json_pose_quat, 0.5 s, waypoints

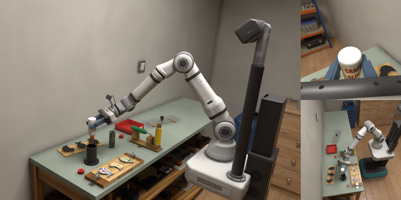R 615 405 1016, 39 83 -40, 91 -42 0, 41. Base. Camera -323 1311 1564, 52 -80 -29, -82 -56 8
{"arm": {"position": [0.615, 0.405, 1.016], "rotation": [0.294, -0.705, -0.451, -0.462], "gripper": 0.041}, "base": [0.000, 0.000, 0.000]}

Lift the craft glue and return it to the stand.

{"arm": {"position": [0.615, 0.405, 0.986], "rotation": [0.294, -0.703, -0.457, -0.459], "gripper": 0.039}}
